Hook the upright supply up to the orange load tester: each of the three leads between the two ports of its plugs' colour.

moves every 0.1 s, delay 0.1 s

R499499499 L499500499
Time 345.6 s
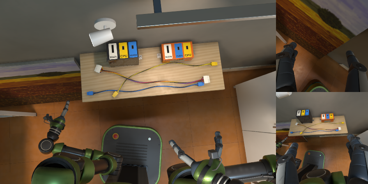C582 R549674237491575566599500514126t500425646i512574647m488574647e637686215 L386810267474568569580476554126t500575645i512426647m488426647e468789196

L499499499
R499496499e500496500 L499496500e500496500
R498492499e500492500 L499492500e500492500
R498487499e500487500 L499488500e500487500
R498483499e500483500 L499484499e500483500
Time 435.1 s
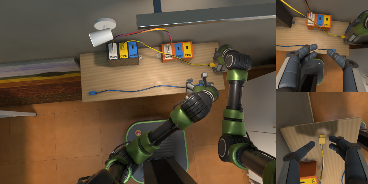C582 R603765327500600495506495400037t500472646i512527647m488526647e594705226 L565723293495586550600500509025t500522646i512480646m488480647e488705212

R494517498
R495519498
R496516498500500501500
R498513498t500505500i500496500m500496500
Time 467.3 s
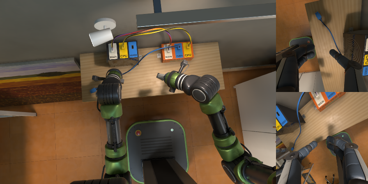C582 R532723296489597522594518471025t500479645i512521647m488521647e598705211 L472739294490600500512502599040t500529645i512473646m488472646e485704193

R444477482519478487500 L430544492499471494500
R450478481517481490500 L441549492500476495500
R459481482514485493500 L459549494500483497500
R468484485511489495500 L475545497500489499500
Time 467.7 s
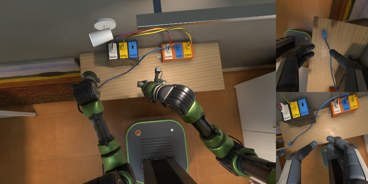C582 R514716291496591541600505498025t500479645i512521647m488521647e593705219 L449752292500600496479504598040t500529645i512473646m488472646e488705198

R480489489507493497500 L488532498500494500500
L495518499
R496497497502498500500
L500502500
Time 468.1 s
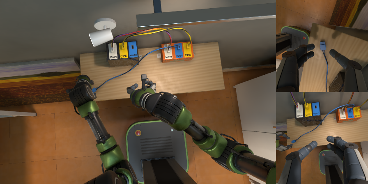C582 R506712288496587549600500508025t500479645i512521647m488521647e589705221 L443764291501600496469505595040t500529645i512473646m488472646e488705200

hold
hold
hold
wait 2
R502500498 L501500499
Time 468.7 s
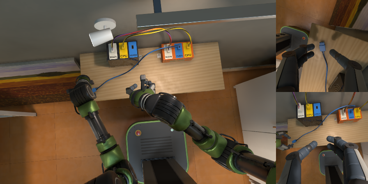C582 R505712288495586550600500509025t500479645i512521647m488521647e589705221 L442764291501600496469504595040t500529645i512473646m488472646e488705200

R503500498 L502500499
hold
hold
hold
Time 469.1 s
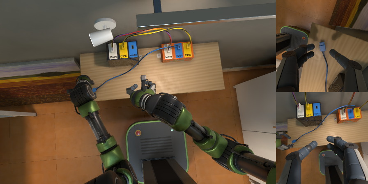C582 R506712287495586550600500509025t500479645i512521647m488521647e590705221 L443764291501600496469504595040t500529645i512473646m488472646e488705200

hold
L502507500t500501500i500499500
L504514501501501500500
L505520501
L505521501501502500500
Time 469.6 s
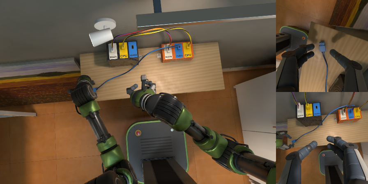C582 R506712287495586550600500509025t500479645i512521647m488521647e590705221 L443768292501600496470504595041t500530645i512472646m488472646e487705200

L504519500
L502514500500501500500t500496500i500503500m500504500
L501509499t500488500i500511500m500512500
Lt500488500i500511500
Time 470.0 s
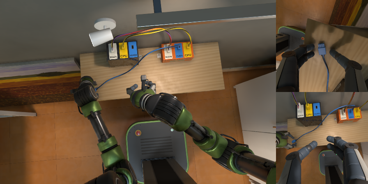C582 R506712287495586550600500509025t500479645i512521647m488521647e590705221 L444773292501600497471504596033t500526646i512475646m488476647e487705201

Lt500489500i500511500m500511500
L501503497t500493498i500504499m500505499
Lt500484494i500511496m500511496
Lt500476488i500518492m500517492
